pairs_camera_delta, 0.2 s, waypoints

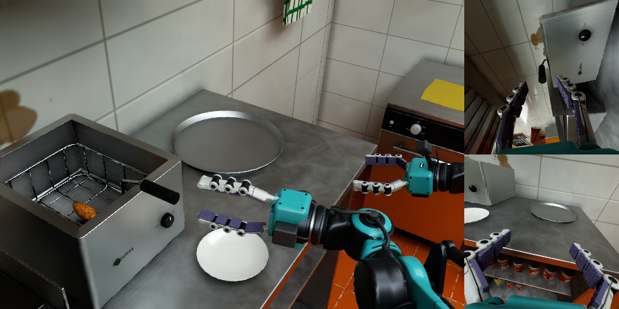R 299 41 1098, -88 -5 47, 44 -44 78, 116. L -37 78 772, -96 -18 22, -2 82 57, 62. Camera 739, 2 -82 -57

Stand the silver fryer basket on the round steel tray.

R: position x=+0 y=+0 z=+1 rotation rx=+0.0 ry=+0.0 rz=+0.0 | L: position x=-46 y=-8 z=+11 rotation rx=+0.2 ry=+0.0 rz=-0.1 grip=-3
